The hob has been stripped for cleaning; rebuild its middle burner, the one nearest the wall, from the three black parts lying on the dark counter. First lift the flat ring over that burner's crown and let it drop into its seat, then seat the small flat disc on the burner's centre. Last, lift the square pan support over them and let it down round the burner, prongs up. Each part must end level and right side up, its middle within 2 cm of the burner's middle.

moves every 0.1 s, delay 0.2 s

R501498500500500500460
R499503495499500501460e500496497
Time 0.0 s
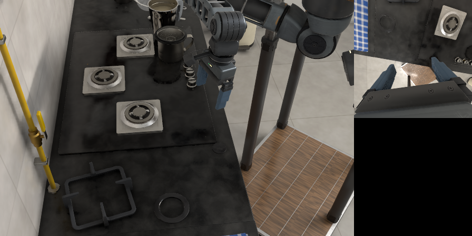C545 R524696463488599504454491588094e520654548

R497510487498499502460e500491494
R493519477497498504460e497493487
R488525468495497507460e492505480
R485531461492496510461
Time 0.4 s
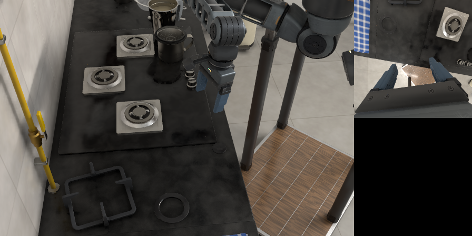C545 R522701458485599502453491588075e520651545

R484534457490496512500
R485534456488495513500
R485535455487494513500
R484536455487494514500
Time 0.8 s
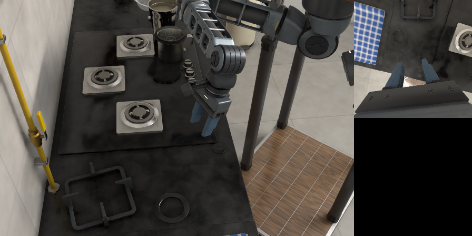C545 R514715441470595489449494586039e515659536

R484535456487494514500
R484536456487494513500
R484537457487494512500
R486539461489495510500
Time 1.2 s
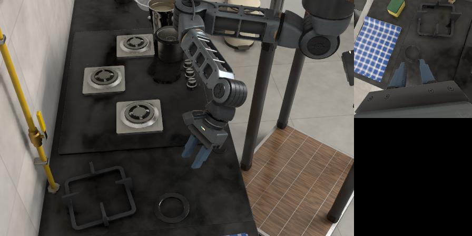C545 R507731423455584471443498582036e511673527

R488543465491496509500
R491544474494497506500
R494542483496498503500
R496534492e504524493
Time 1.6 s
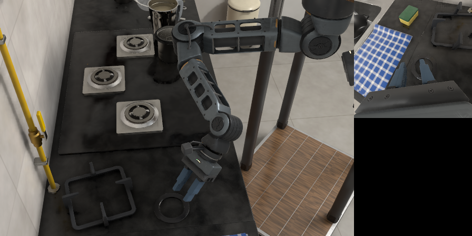C545 R501749409447574459438499578036e511691519

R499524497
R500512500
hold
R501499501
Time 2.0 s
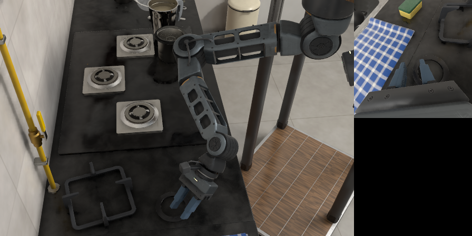C545 R500760406447573457437500578036e513698518

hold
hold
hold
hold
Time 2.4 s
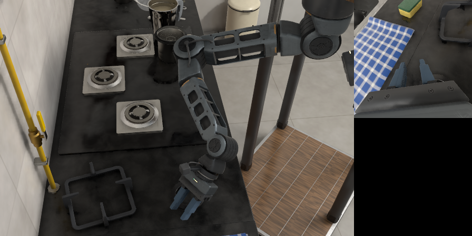C545 R500760406447573457437500578036e513698518

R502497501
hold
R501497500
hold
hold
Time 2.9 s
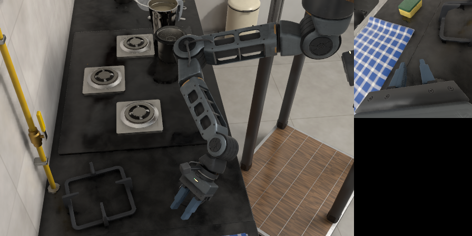C545 R500760406447573457437500578036e513698518

R507498507
R514498513
R521498520
R525498523e502501514
R526497524
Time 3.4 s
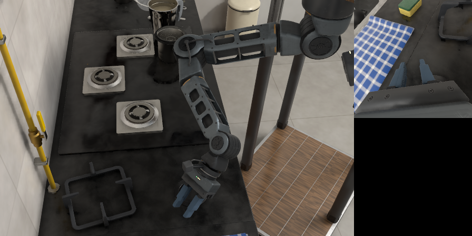C545 R504760410447573457437500578036e513699521

R523498521500501501500
R517501516
R511501510
hold
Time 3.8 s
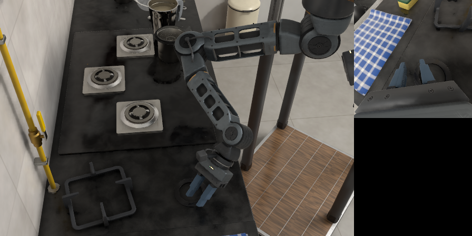C545 R515760419446572457438500578036e515701527

hold
R501499500
hold
hold
hold
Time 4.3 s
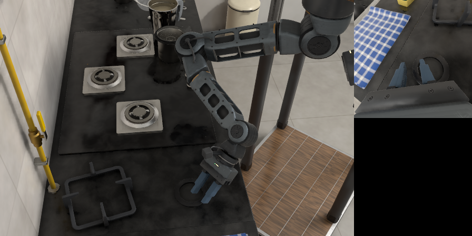C545 R516760420446573457438500578036e515702527

R500499501
R500501501
R500503501
R501504501501500499500
R501504501
R500503501
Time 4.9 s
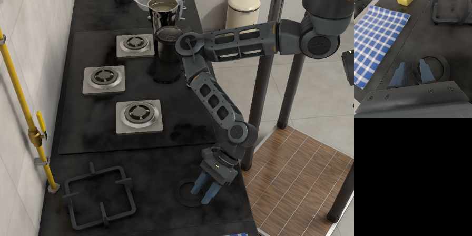C545 R516762420446573457438500578036e515702527

R500503501
R501504501
R501504500
R501504500
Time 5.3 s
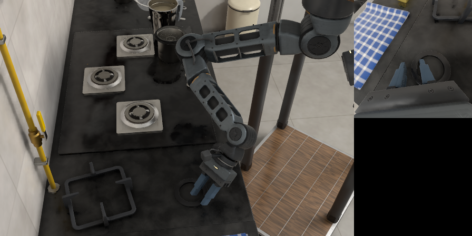C545 R516764420447574458438500578036e515704527

R501504500
R501504501
R501503501
R501502501
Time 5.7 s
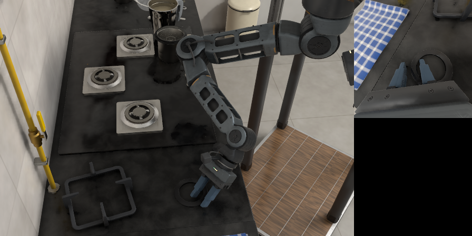C545 R516766420447574458438500578036e516705527

R500502500
R501498500
hold
hold
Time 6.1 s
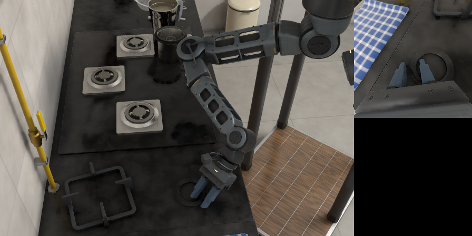C545 R516767420447573458438500578036e516706527

hold
R500498501
hold
R500498501500500500464
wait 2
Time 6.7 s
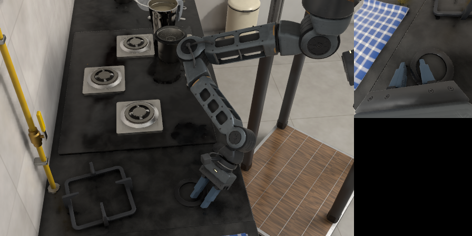C545 R516767420447574458438500578036e516706528

hold
hold
R501499500
hold
hold
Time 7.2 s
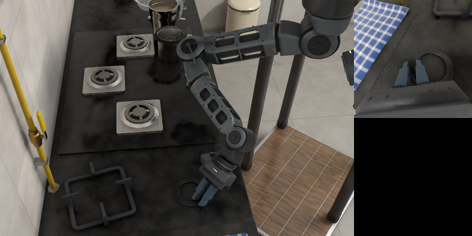C545 R516767420447574458438500578017e516706528

R501497500
R501492500
R501485500
R501479501
R501475501
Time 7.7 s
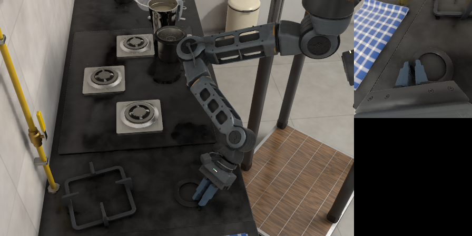C545 R516765420447574458438500578017e516704528

R501477501
R501483501e497489500
Re498493500
R501496500
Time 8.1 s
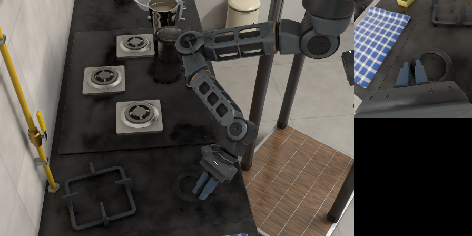C545 R516757420447574458438500578017e514700528

R501498500500500501500
hold
hold
R499488503
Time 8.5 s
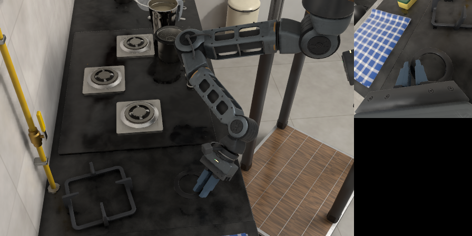C545 R516756420447573458438500578017e514699528

R496477506
R486473518500502500500
R476477530500505500500e503480533
R468484540500508500500e507482541
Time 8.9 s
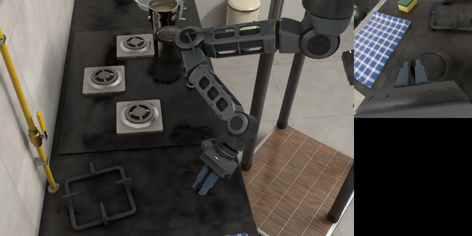C545 R514750422447573458438500578017e514694532

R464491544500510500500e511488543
R462496545500511501500e513493542
R461497546500512501500e514493537
R461498546500513501500e515495536
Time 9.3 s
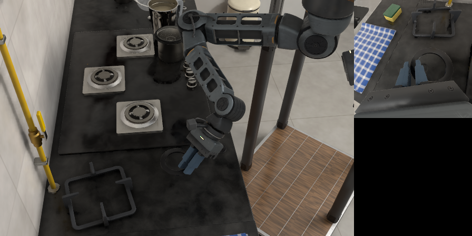C545 R501745439442574464448500585017e519689549

R461498546500514500500e515496532
R461498546500515500500e514497527
R462498546501515501500e512496522
R462497547501515501500e512495521
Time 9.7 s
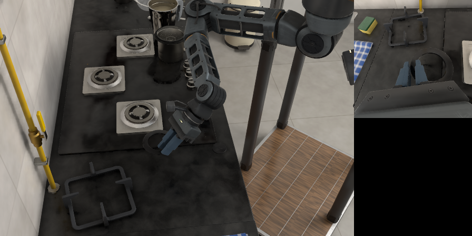C545 R485745458437573476465500594017e526687563

R462498548500516500500e512497519
R463497548500516500500e511499516
R465498547500516501500e510499515
R465498548500516501500e508498511
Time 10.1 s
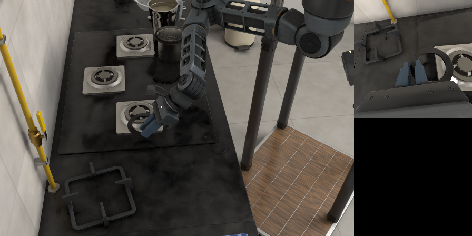C545 R469745478433573490486500599017e531686571

R466497549500515500500e508497511
R467497550500515500500e507498509
R467497551501515501500e506498508
R469498549501514501500
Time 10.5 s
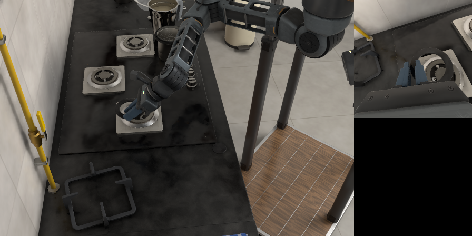C545 R455745499432573505509500600017e535685576

R470498550500513500500
R471498551500513500500
R471497552500512500500
R473497550500511501500e501496502
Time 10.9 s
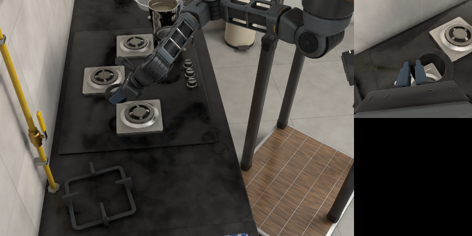C545 R442745521435573519528500596017e537686578

R473497551501510501500e501497501
R473499552501509500500e499499499
R474502550500507500500
R478507544500504500500
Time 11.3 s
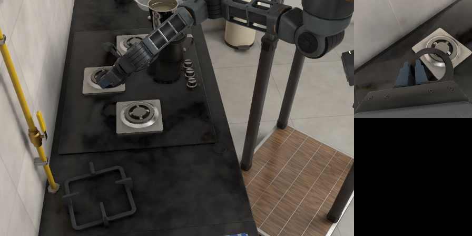C545 R430745543438573529543500590017e537685578

R484510535
R491513520
R497512508501500501500
R500507501
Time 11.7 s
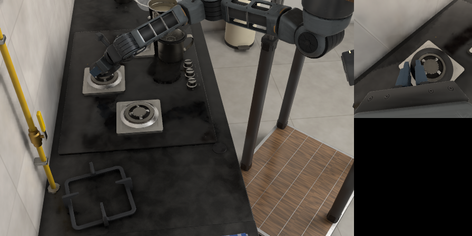C545 R422750561440573532548500588017e537688578

hold
hold
hold
hold
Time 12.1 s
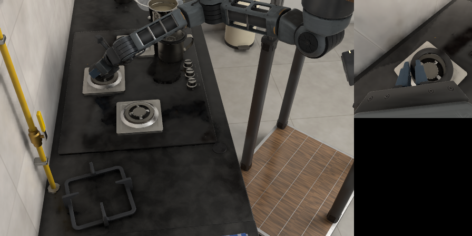C545 R421753561440573533548500588017e537690578

hold
R502497499
hold
R502497499
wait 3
R502499500
R503501500500500499500
R504503500
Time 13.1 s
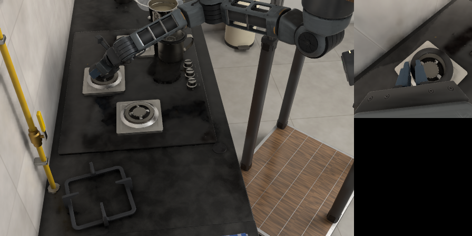C545 R421752561440573533548500588017e537690578

R504503499500499500500
R504503499
R503502500
R502503501
